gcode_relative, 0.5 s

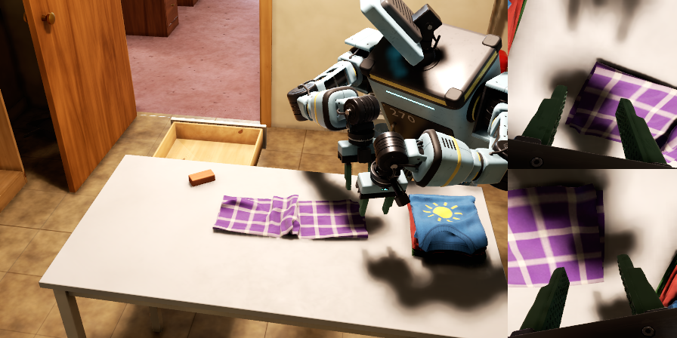R 534 91 926, 13 18 -97, -80 60 0, 50. L 597 185 926, -13 -18 -97, 80 -59 1, 50. Base. Camera 1583 779 1813, -57 -60 -56, -72 69 -1

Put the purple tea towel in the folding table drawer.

M100 (base) 1.6 -1.2 -0.1
